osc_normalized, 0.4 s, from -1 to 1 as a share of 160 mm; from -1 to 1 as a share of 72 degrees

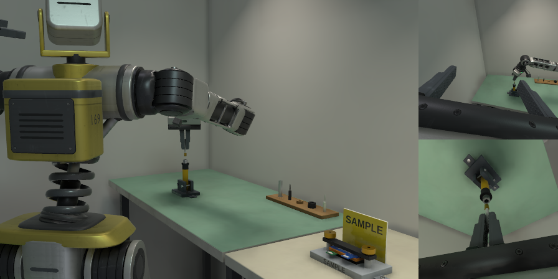R 589 -140 976, 37 6 -93, -15 99 0, 5. L 265 295 1347, 84 -54 -8, -53 -77 -34, 110. Base. Camera -925 -449 1188, 98 14 -12, 15 -99 0

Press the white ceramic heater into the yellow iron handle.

[0.008, 0.004, -0.054, 0.000, 0.000, 0.000, 1.00, 0.000, 0.000, 0.000, 0.000, 0.000, 0.000, -1.00, 0.000, 0.000, 0.000]
